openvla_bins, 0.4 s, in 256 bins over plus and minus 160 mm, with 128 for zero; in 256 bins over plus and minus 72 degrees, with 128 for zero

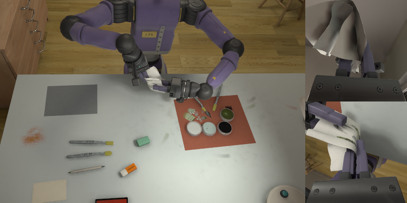R -27 -88 989, 34 55 76, -92 36 15, 2. L 15 -62 1000, -99 -14 9, -17 83 -52, 13. Camera 958, 9 -55 -83

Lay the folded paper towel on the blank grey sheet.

128 128 128 128 128 128 0 128 129 129 128 126 130 48
